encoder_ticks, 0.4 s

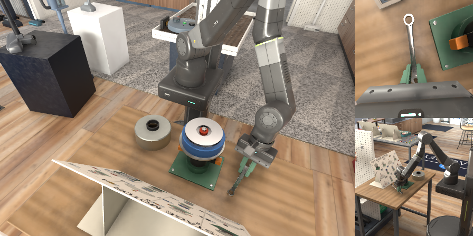R joints -54 50 92 -18 35 82, 443 360 23, 19 -5 -98, -23 -97 0, 14. Torso joints 453. Base. Camera 884 291 614, -67 -28 -69, -42 91 4
1429,2622,3089,1842,2447,2984,14,453,0,0,2048

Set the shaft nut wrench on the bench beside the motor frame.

1429,2628,3089,1839,2443,2987,30,453,0,0,2048
